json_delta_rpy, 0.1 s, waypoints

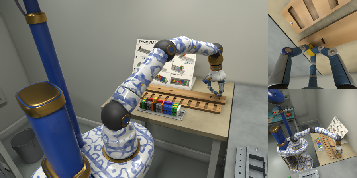R 683 -107 51, 6 -16 -98, 65 75 -8, 18, tips 0 -20 146, 7 4 141, -18 14 146. Base. Camera -259 -495 675, 56 65 -51, 72 -68 -9

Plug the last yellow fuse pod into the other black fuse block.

{"arm": {"position": {"x": -14.4, "y": 13.4, "z": 60.6}, "grip": 0.01, "thumb": {"thumb_x": 0.0, "thumb_y": 13.0, "thumb_z": -5.6}, "index": {"index_x": -4.6, "index_y": -2.3, "index_z": -3.0}, "middle": {"middle_x": 13.4, "middle_y": -15.0, "middle_z": -8.4}}, "base": {"forward": 0.0, "left": -0.1, "turn_left": 0.0}}
